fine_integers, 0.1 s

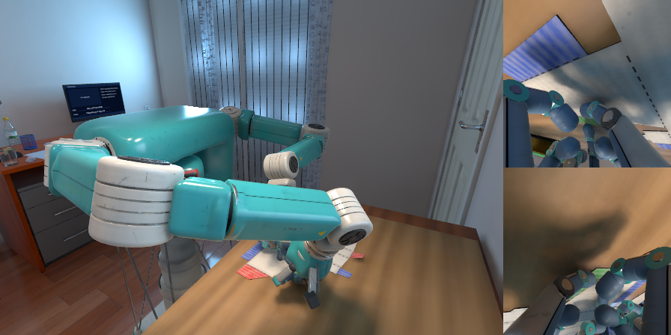R 466 -113 819, -43 19 -88, -80 37 47, 3, tips 0 3 122, 19 0 91, 0 19 91, -19 0 91. L 417 -66 820, 21 -49 -85, -1 86 -50, 5, tips 0 -1 122, 19 0 91, 0 -19 91, -19 0 91. Base. Camera 615 -522 1220, -48 81 -34, 87 50 -3
46612,-11287,81928,15190,-23731,-5897,331,0,262,12151,1933,0,9083,0,1933,9099,-1942,0,9106,41658,-6626,82005,-974,28359,-7641,508,0,-76,12240,1921,0,9117,0,-1924,9102,-1921,0,9117,0,0,0

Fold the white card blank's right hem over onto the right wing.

46695,-11307,81853,15182,-23725,-5905,653,0,-74,12342,1986,0,9083,0,1980,9112,-1986,0,9083,41689,-6474,81026,-1030,28471,-7454,2912,0,2274,13120,1940,0,9134,0,-1918,9144,-1940,0,9134,12,0,0
